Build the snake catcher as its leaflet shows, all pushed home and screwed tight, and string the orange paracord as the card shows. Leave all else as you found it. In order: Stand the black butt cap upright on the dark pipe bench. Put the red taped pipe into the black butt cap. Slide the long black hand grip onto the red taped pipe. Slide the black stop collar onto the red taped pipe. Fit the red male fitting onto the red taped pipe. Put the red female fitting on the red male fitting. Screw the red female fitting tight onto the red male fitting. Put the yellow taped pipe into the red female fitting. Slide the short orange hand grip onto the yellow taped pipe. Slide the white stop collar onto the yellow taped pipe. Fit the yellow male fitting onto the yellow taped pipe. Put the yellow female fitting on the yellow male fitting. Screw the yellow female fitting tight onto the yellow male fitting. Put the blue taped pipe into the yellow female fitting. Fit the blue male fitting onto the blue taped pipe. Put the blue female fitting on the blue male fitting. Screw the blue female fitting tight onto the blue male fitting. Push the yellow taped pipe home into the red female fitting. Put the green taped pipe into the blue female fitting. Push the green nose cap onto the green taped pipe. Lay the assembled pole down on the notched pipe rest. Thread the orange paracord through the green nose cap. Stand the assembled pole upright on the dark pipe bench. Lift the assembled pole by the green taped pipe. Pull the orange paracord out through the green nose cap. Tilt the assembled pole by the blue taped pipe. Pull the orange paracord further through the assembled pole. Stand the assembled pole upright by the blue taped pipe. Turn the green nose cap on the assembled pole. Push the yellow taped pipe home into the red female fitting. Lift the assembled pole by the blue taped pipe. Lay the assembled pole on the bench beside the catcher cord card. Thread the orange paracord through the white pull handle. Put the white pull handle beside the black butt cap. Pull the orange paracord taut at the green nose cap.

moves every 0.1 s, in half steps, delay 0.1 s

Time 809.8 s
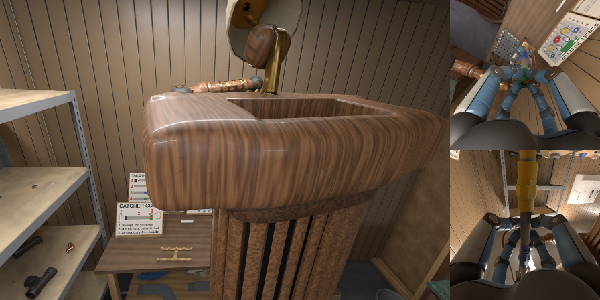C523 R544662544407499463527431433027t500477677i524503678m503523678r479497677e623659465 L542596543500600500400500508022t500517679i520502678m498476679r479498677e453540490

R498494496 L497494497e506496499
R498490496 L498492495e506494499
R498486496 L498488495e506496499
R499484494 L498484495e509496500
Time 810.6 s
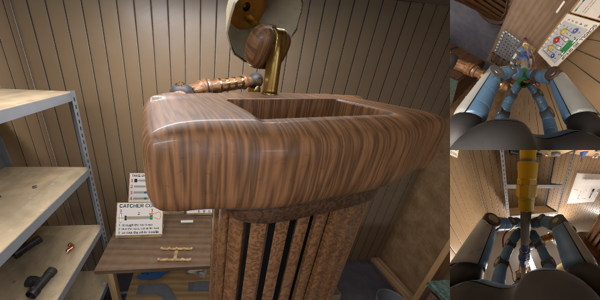C523 R544658544407499463527431433026t500477677i524503678m503523678r479497677e624659465 L542592544500600499400500508022t500517679i520502678m498476679r479498677e453537490

R498490496 L498490495
R498492496 L498492495
R498494495
hold
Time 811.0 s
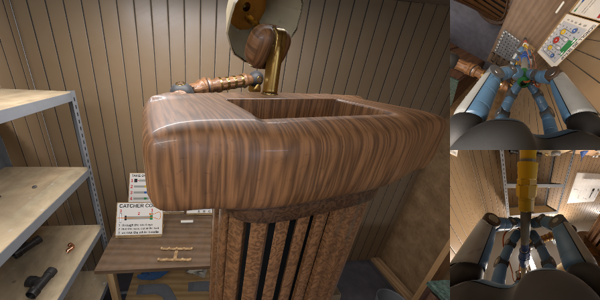C523 R544656544407499463527431433027t500477677i524503678m503523678r479497677e624659466 L542590544500600499400500508022t500517679i520502678m498476679r479498677e454537489

hold
L498498496
hold
hold
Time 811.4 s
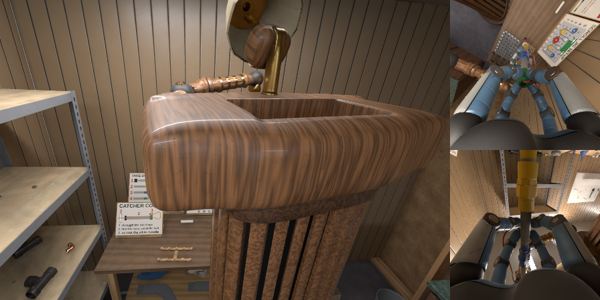C523 R543656544407499463527431433026t500477677i524503678m503523678r479497677e624659465 L542590544500600499400500508022t500517679i520502678m498476679r479498677e454537489

hold
hold
hold
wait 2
R498492496 L498492495
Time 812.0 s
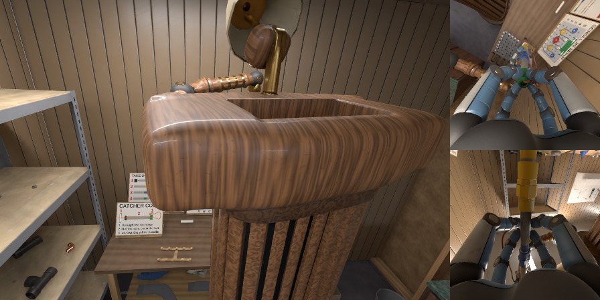C523 R543656544407499463527431433026t500477677i524503678m503523678r479497677e624659465 L542590544500600499400500508022t500517679i520502678m498476679r479498677e454537489

R498488496 L498488495
R500486496 L498486495
R500486496 L498486495
R498488496 L498488495
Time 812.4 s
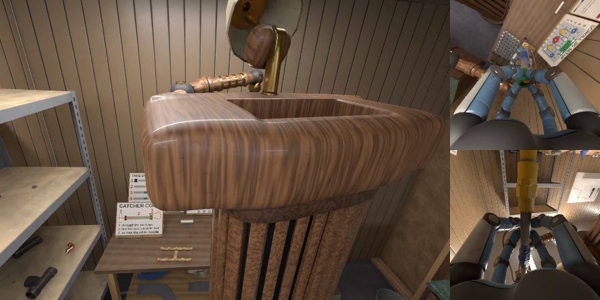C523 R544654544407499463527431433026t500477677i524503678m503523678r479497677e624659466 L542588544500600499400500508022t500517679i520502678m498476679r479498677e454536489

L498494496
R498502496 L498502496
R500508496 L498510496
R500514496 L498514495
